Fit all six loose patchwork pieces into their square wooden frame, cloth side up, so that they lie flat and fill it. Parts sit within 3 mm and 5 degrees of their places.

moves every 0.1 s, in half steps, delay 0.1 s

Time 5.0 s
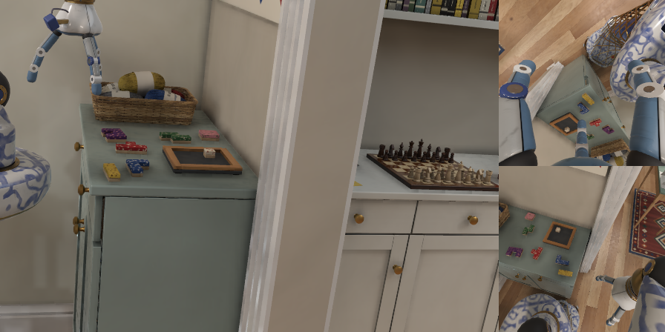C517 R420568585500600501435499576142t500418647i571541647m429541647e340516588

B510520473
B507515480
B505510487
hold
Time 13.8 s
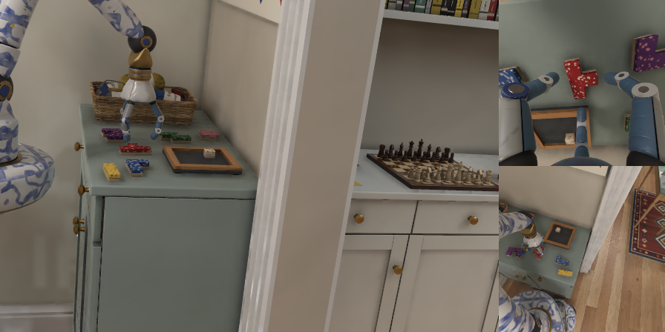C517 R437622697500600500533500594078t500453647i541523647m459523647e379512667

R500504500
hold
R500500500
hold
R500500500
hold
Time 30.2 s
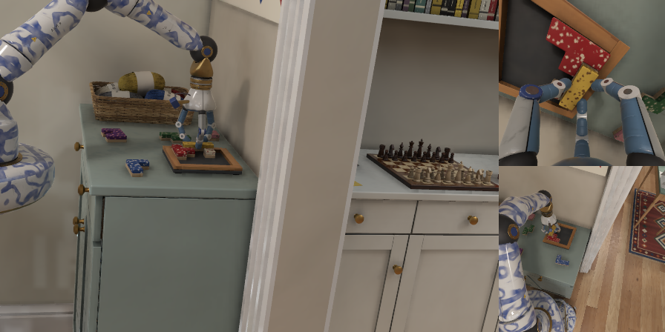C517 R478625704503600499473502596034t500473647i520513646m480512646e406532679

R500506500
R498504499
hold
R500500500
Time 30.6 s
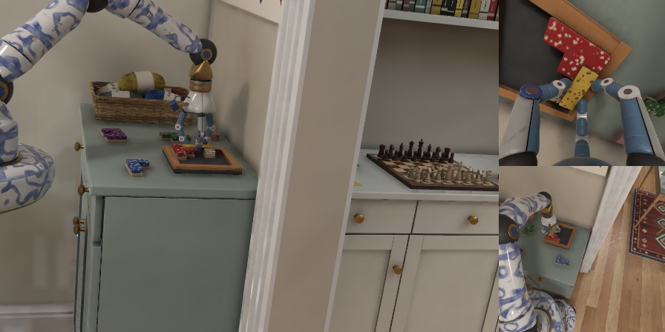C517 R478626704503600499473502596034t500473647i520513646m480512646e406532680

hold
hold
Rt500504499i500497499m501498499
Rt500501500i500499500m500499500
Rt500499500i501500500m499500500
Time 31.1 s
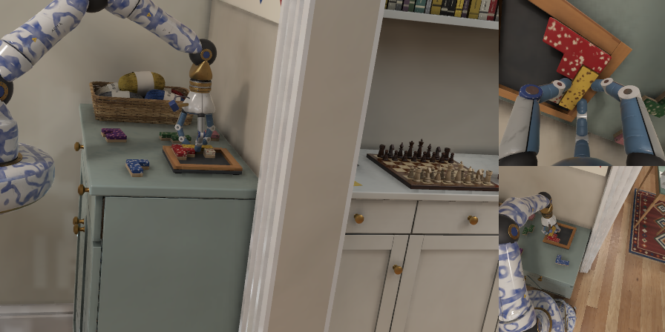C517 R478626704503600499473502596034t500473647i520513646m480512646e406532680

Rt500499500i501501500m498501500
Rt500498499i502501500m498501500
Ri503501500m497501500
Rt500496500i505503500m495503500
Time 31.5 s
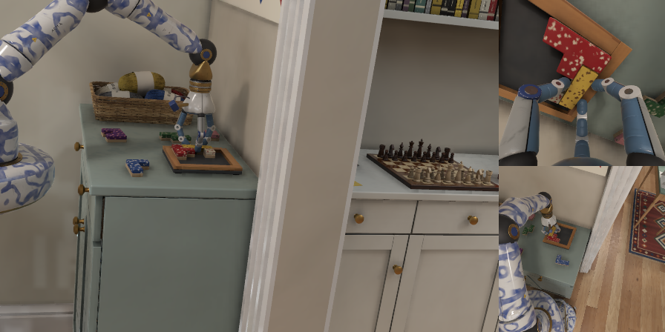C517 R478626704503600499473502596037t500471647i521514646m478513646e406532680

Rt500497500i505502500
Rm496502500
hold
R500498500
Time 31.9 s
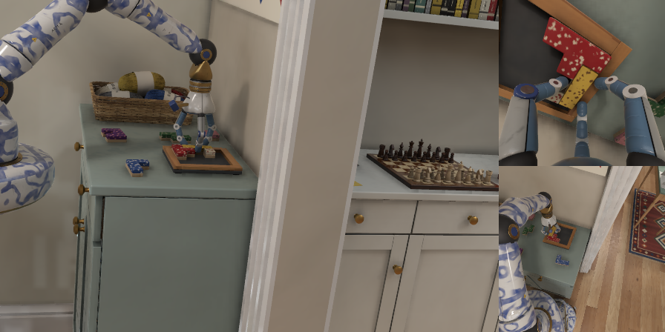C517 R478626704503600499473502596047t500468646i527516646m473516646e406532680

R500492500
R500482500
R500470500
R499462502t500497500i504502500m497502500
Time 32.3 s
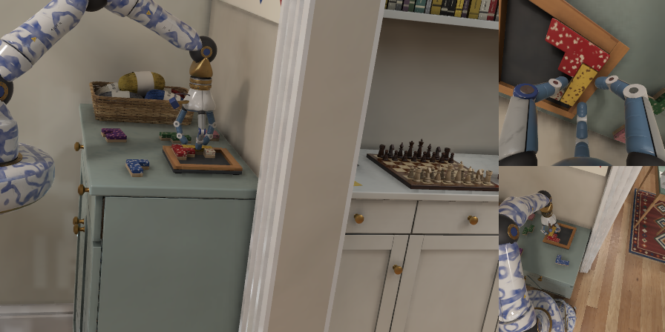C517 R478624704503600499473502596048t500467646i527516646m472516646e405531679

R501472515t500491500i509505500m492505500
R502486535499500502500t500486500i513507500m488507500
R503496563499502502500t500484500i515509500m485508500
R502500584t500483500i516509500m484509500
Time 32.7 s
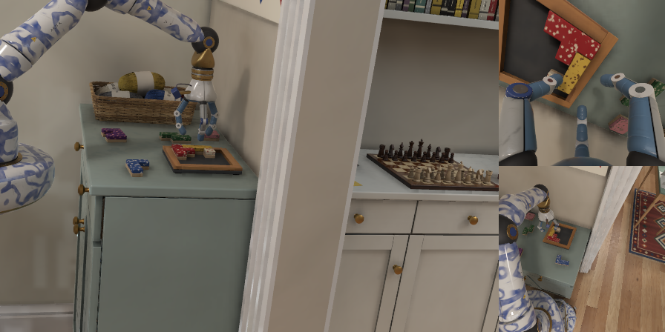C517 R479619711502600498473502596075t500454647i539523646m461523646e406533681

R502502601501502503500t500483500i516509500m484509500
R504502608t500482500i516509500m484509500
R504504601504502501500t500485500i516509500m484509500
R504506589t500483500i516509500m484509500
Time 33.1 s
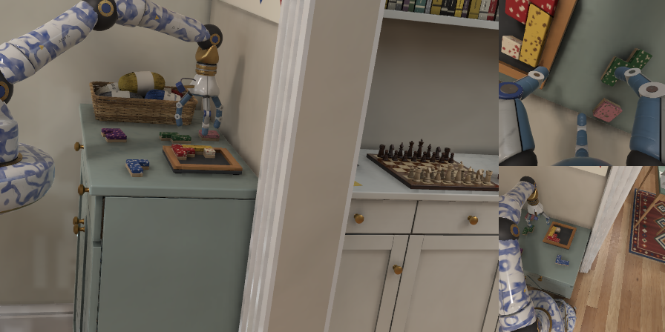C517 R479619733500600498474502597121t500431647i559534647m441534647e411548690

R503510569502502501500t500489501i512507500m488507500
R502516547502502501500
R503516529t500495499
R502512513t500497499
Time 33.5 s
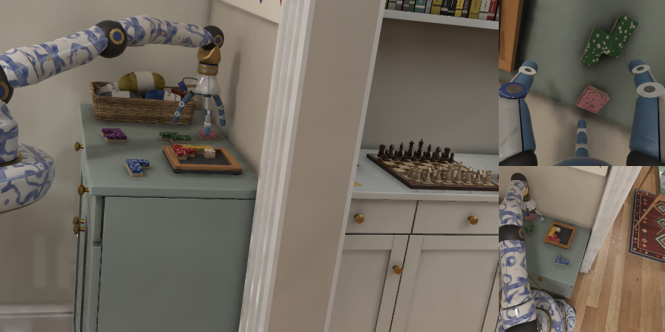C517 R480622744500600499475501597142t500420648i571541647m429541647e416561694

R502508505t500499499
R501506503
hold
R500500500
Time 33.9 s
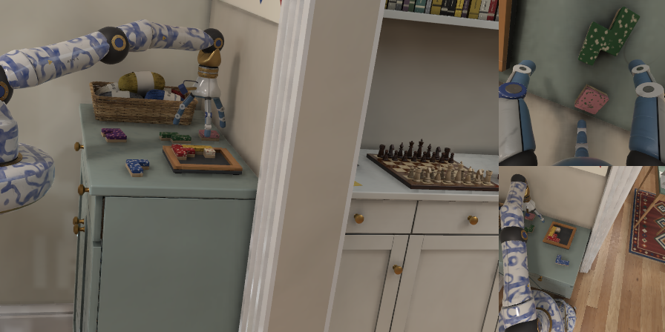C517 R480623745500600499475501597142t500418646i571541647m429541647e417565694

hold
hold
hold
R500512500
R500522500502500501500
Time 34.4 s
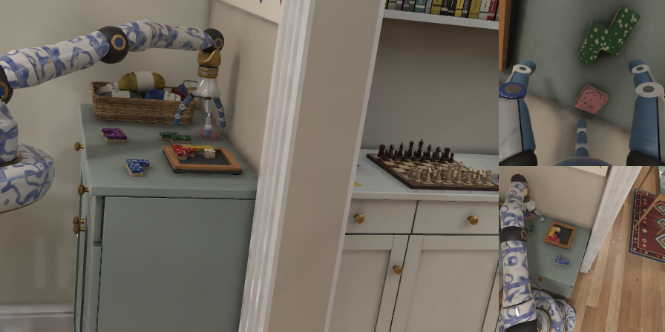C517 R480624746500600500475500597142t500418646i571541647m429541647e417565694

R500528500
R500528500
R500524500
R498516499
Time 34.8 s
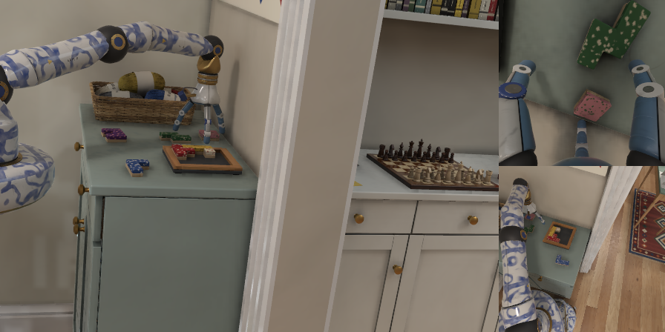C517 R480630746500600500475500597142t500418646i571541647m429541647e416565695

R494508498
R490502499
R482498496
R473498492e468456507
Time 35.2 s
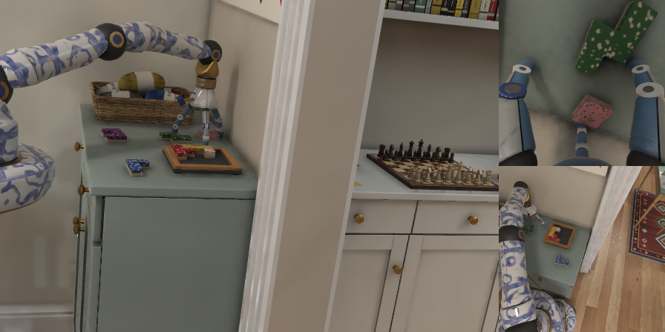C517 R478631745500600500475499597142t500418646i571541647m429541647e414560695

R469498491500498500500
R470498494
R471500492
R471500492
